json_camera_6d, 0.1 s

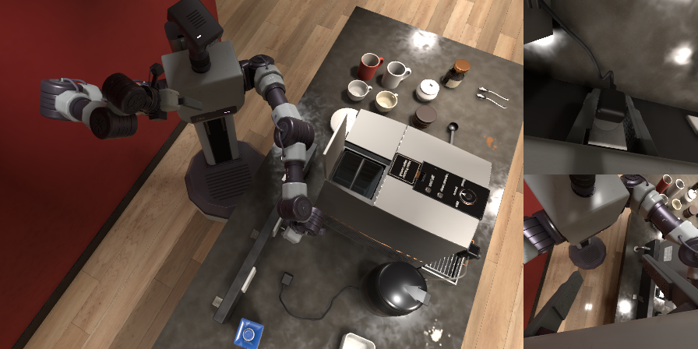R -231 -188 978, 33 -4 94, 94 -7 -33, 104. L 90 198 1239, -26 26 93, -48 80 -35, 35. Camera 1268, -1 -41 -91
{"right": {"position": [-0.231, -0.188, 0.978], "rotation": [-0.074, -0.997, -0.011, 0.940, -0.066, -0.334], "gripper": 0.104}, "left": {"position": [0.090, 0.198, 1.239], "rotation": [0.840, 0.536, 0.083, -0.478, 0.805, -0.352], "gripper": 0.035}}

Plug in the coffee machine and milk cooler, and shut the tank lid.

{"right": {"position": [-0.231, -0.188, 0.978], "rotation": [-0.073, -0.997, -0.010, 0.940, -0.066, -0.335], "gripper": 0.104}, "left": {"position": [0.088, 0.197, 1.239], "rotation": [0.840, 0.537, 0.085, -0.478, 0.804, -0.354], "gripper": 0.026}}
